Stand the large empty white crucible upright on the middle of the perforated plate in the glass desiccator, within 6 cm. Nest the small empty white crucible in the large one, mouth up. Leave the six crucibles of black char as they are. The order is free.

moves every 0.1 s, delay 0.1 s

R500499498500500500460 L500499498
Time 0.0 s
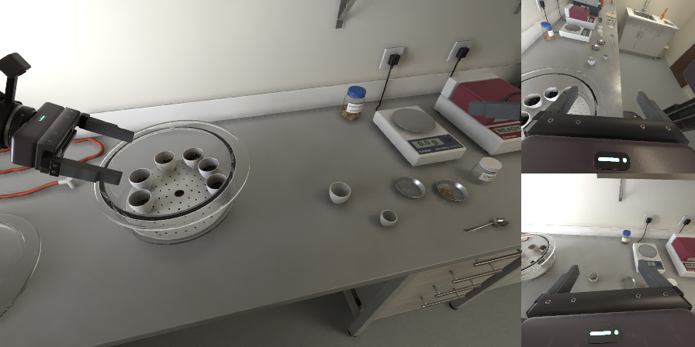C546 R594557345476548584595492531110e621549216 L445577334586550511520487403110e373553250

R499505499498501500460 L494499494
R498515501496504500460 L485500489
R496528502493507501500 L476500483
R495538503489509501500 L468500477
R495544503487510501460 L471499478
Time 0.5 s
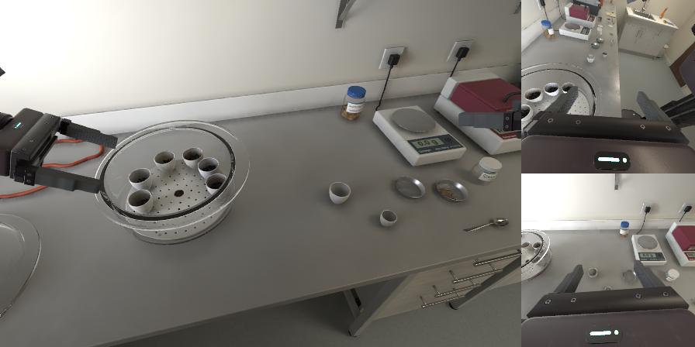C546 R593569346483557580597496523080e622546220 L435577328586550511520487403110e370552242

R494546503487511501460e509495529 L480499485
R495547504487511501460 L489500492
R496548504487511501460
R496548504487511501470
R495547503487511501500
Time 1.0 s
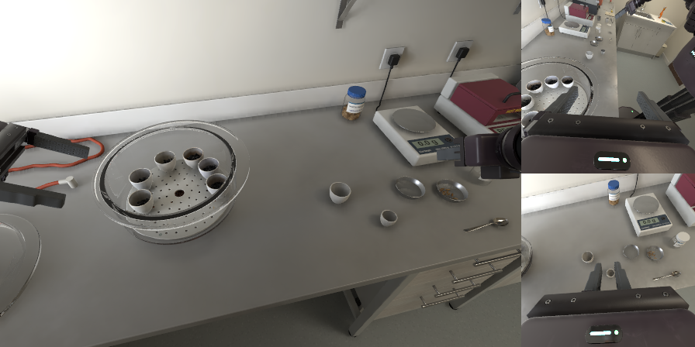C546 R590593349496574567600501504015e626544233 L429577324586550511520487403110e369552239

R495546502487511501500
R494546502487511501500
R494546502486511501500
R495546502486511501500
R496546503488511501500
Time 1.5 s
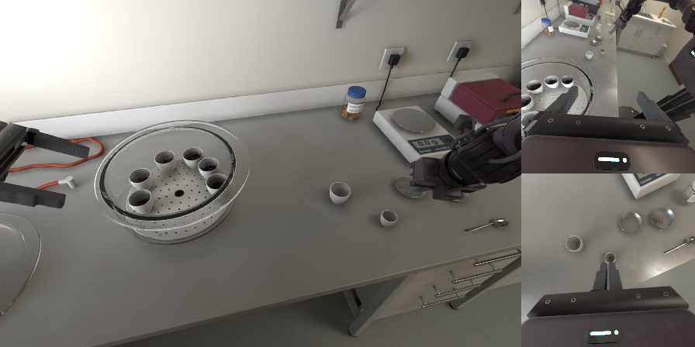C546 R587619351506589546598502483004e627549257 L429577324586550511520487403110e369552238

R497546505489510501500
R498544506492507500500
R500541507
R501533507
R502522504
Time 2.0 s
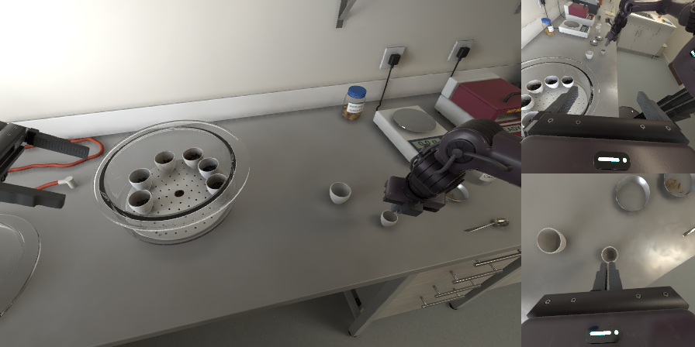C546 R586646355510594531595499470004e622561275 L429577323586550511520487403110e369552238

R501511502
hold
hold
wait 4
R501499498 L500499497
R500498498
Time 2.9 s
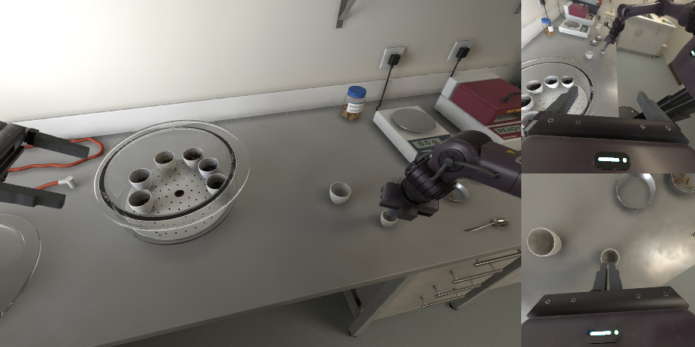C546 R587649356510594532596500470004e621562276 L429577323586550511520487403110e369552238

R500498498
L501499498
hold
hold
R502505501
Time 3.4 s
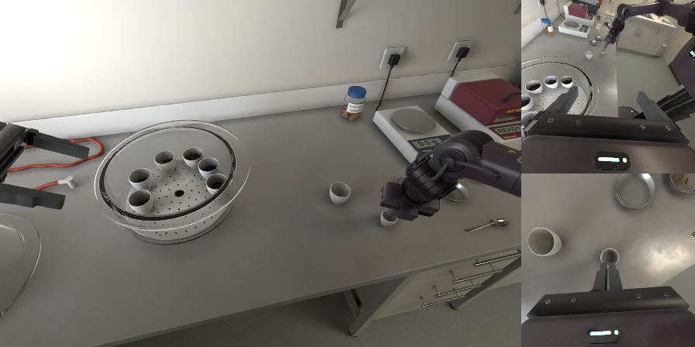C546 R587648356510594532596500470004e622562275 L429577323586550511520487403110e369552238

R504512505
R505516506
R504517506
R503515504
R501513502e497503506
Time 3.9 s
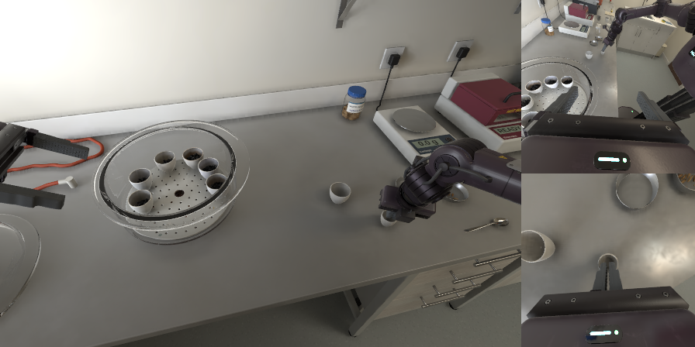C546 R589655359510594532596500470004e620564277 L429577323586550511520487403110e369552237

R501508500
hold
hold
hold
R500500499500500500514
